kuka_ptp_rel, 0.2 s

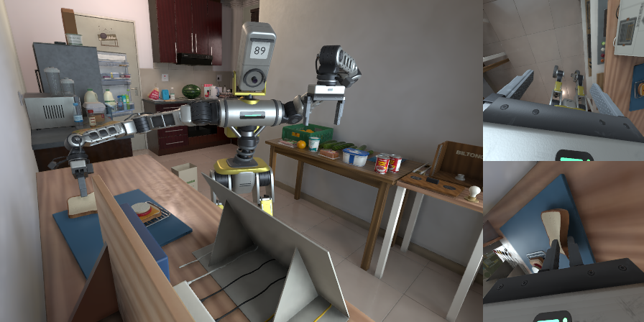R joints 115 120 -114 66 -70 73 16, 204 -688 63, 50 16 -85, -81 -26 -53, 17. L joints 137 32 -111 88 -52 97 -129, 425 151 368, 0 0 -100, 0 -100 0, 110. Torso joints 437. Base. Camera 1183 -336 517, -91 25 -33, 25 97 3

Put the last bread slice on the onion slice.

R: PTP_REL {A1 0.31, A2 0.10, A3 -0.13, A4 -0.33, A5 0.40, A6 0.10, A7 -0.45}
R: GRIP(13.7)
